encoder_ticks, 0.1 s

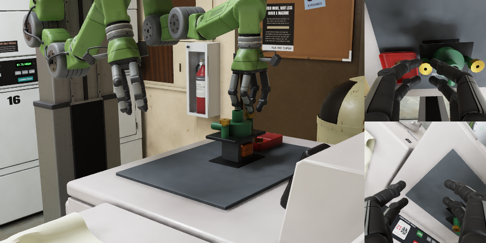R joints 11 -29 79 78 56 -144 -87, 485 -277 178, 30 -6 -95, -65 72 -25, 68, tips 18 -42 147, 18 42 147, -18 42 146, -18 -42 147. L joints -18 13 74 19 131 133 -125, 570 41 137, 0 0 -100, -7 -100 0, 14, tips 18 15 147, 18 -15 146, -18 -16 147, -18 15 146. Torso joints 805. Base. Camera 1282 -985 378, -66 72 -22, 74 68 -2
2172,1724,2951,2931,2691,413,1054,68,18,-42,147,18,42,147,-18,42,146,-18,-42,147,1845,2194,2885,2262,3537,3558,624,14,18,15,147,18,-15,146,-18,-16,147,-18,15,146,805,0,0,2048

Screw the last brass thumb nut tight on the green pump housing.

2172,1722,2952,2933,2691,412,1054,68,18,-43,147,18,42,147,-18,42,146,-18,-43,147,1845,2198,2839,2329,3503,3607,926,13,18,14,147,18,-15,146,-18,-15,147,-18,15,146,805,0,0,2048
